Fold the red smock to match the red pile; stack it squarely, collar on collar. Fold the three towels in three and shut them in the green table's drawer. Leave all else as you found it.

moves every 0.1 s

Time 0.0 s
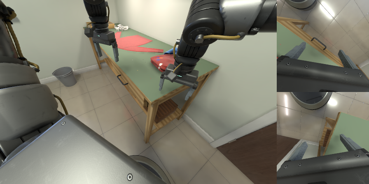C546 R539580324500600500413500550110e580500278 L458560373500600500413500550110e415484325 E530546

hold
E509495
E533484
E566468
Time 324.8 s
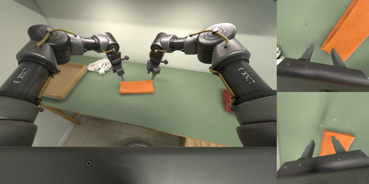C554 R524634386492599513545516412056e566542332 L466635383509599510545505411056e423543332 E500554

R500499492502483499500 L499500492498483497500
R500500492502483499500 L501500491498483497500
R501500492502483499500 L500500492499483497500
R500500491502482499500 L500500491499483497500
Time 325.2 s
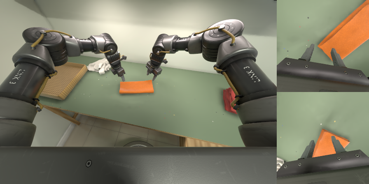C554 R524634382490599514564517425056e569540332 L466635380510599511565502424056e419545331 E500554

R500499491502482499500 L499500491499483497500
R500500491502482499500 L500499491498483497500
R501500492502483499500 L500500492498483497500
R501500492502483499500 L500500492498483497500
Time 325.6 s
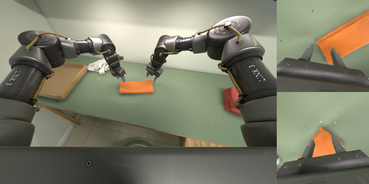C554 R524634379488598514581518444056e572538331 L466635377512599511581497441056e414546330 E500554

R500499491502483499500 L500500492498483497500
R500499491502482498500 L499500491498482497500
R500500491502483498500 L499500491499482497500
R500500492502483499500 L500500491499483497500
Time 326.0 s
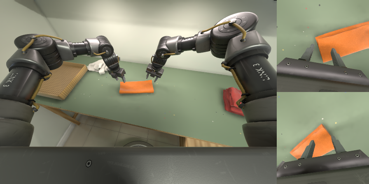C554 R524634376487598514592517464056e574536331 L465635373513598513592493462056e410549330 E500554

R500500491502483499500e503491498 L500500492499483497500
R501499492502482499500e503491498 L500500492498483497500
R500500491502482498500e504497499 L500499491498483497500
R500500491502483499500e509501499 L499499491498483497500
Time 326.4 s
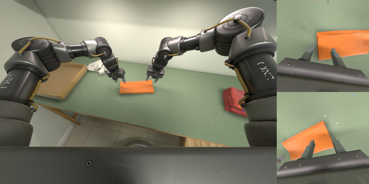C554 R524634373486598514598516488056e575533330 L465634370514598513598488484056e407550329 E500554

R500500491502483499500e508501499 L500500492499483497500
R501500492502483499500 L500501492498484497500
R500499495501489499500 L500500495499489498500
hold
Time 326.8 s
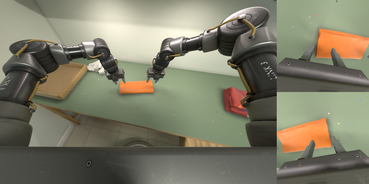C554 R524634370484598513599515506056e578533330 L465634368515598515599485502056e404552328 E500554

hold
R501500500500500500500
hold
hold
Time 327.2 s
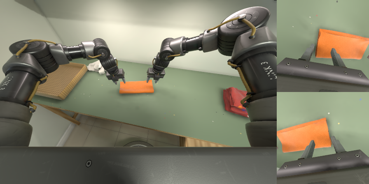C554 R524634370484598513599515507056e577533330 L465634368515598515599485502056e404552328 E500554

hold
L501499499
hold
hold
R500500500
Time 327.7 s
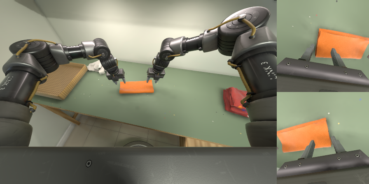C554 R524634370484598513599515506056e578533330 L465634367515598515599485502056e404552328 E500554

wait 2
R500510501498499500500 L501510499497499500500
R500520502496498499500e493519504 L502520499495498501500
R500528503494498499500e491528505 L503528499494498501500
R500527504494498499500e489527505 L503527500494498501500
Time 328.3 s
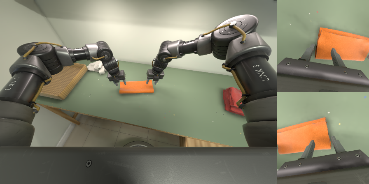C554 R524640371485599508599514508056e575539331 L466640367514599510599486505056e408555329 E500554

R500522502496499499500e490520503 L502522499496499500500
R500516500 L501515499
R500514498 L500514499
R500510500500500500500 L500510500
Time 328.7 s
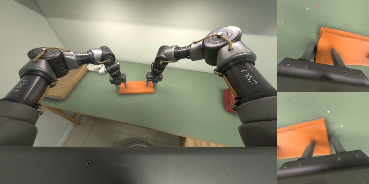C554 R524647371486599504599514508056e573545332 L467647367514599506599486506056e410560329 E500554

R500508500 L500508499
hold
hold
R498501500500500501493 L502502500500500499493
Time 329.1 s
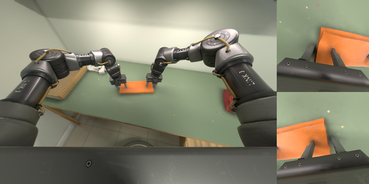C554 R524649371486599504599514508056e572547332 L467649367514599507599486506056e410561329 E500554

R497501500500500502487 L503501500500500498486
R496501500500500502500 L505501500
R495502500500500503482 L505502501500500497483
R497501500499500503500 L504502501500500497500
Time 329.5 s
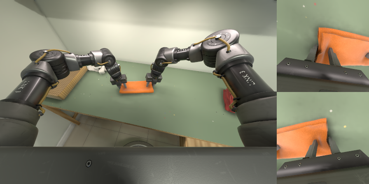C554 R522649371482598504598517508037e573547332 L468649367517598507598483506036e410562329 E500554

R497501500499500504493 L503502501500500496494
R496502500499500504500 L504501501500501496500
R496502500500500505493 L503501500500500495493
R495502500500499507500 L505501500500500493500
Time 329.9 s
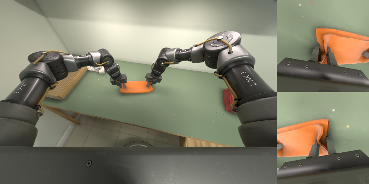C554 R521649371477597503597523508023e576548332 L470649367523597507597477506023e408563328 E500554

R496502499499499507493 L504502500501500492492
R496501499499500508500 L505501501501501492500
R497501500499500507491 L504501501501501493491
R497501500500500505491 L504501500500500496491
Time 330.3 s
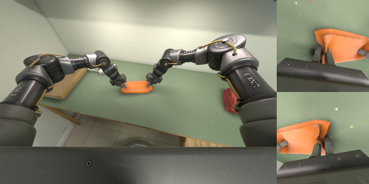C554 R519649371467594503594533509012e581551331 L471649368532594508594467505013e403565326 E500554

R498501500500500502494 L503501499500500498493
R498502499500500500494 L502501500500500499493
R499502499500500500495 L501502500499500500494
R499502500500500500495 L501503500499500500494
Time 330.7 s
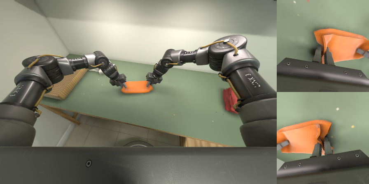C554 R519648371466594503594534509010e582551331 L472648368534594508594465506011e402566326 E500554

R499502500499500500495 L501503500500500500494
hold
hold
hold
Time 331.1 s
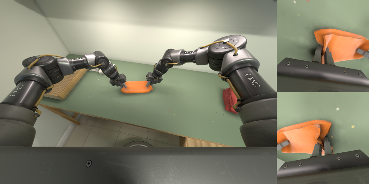C554 R519648371466594502594534508010e581551331 L472648368534594508594465505011e402566326 E500554

R501494499500499500500 L501494499
R502485498 L502485497e498487501
R503479497500499500500 L503479494
R504478497500498500500 L503478491500498501500
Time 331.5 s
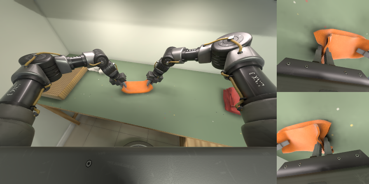C554 R519644370465594502593534509009e583548330 L472644366534594508594465506010e401563326 E500554

R505480496500495500500 L505480489500495500500
R506482497500492500500 L507483486499492500500
R507486496500490500500 L509486483499491500500
R507488497500490500500 L510487481500490500500
